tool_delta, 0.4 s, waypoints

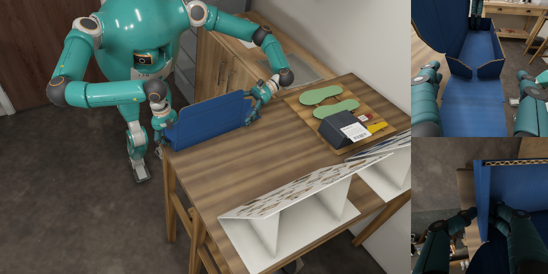R -66 832 713, 19 98 -2, 85 -15 51, 4, tips 0 -10 142, 12 11 143, -12 11 144. L 182 821 888, -81 35 -48, -51 0 86, 126, tips 0 75 146, 12 -74 147, -12 -74 147. Base. Camera 1716, 5 74 67, 100 -7 0

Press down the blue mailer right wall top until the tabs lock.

R500500499500500500497t500516492i500488495m500485493 L561569479508505497500t500500500i500501500m500501500 B500500500
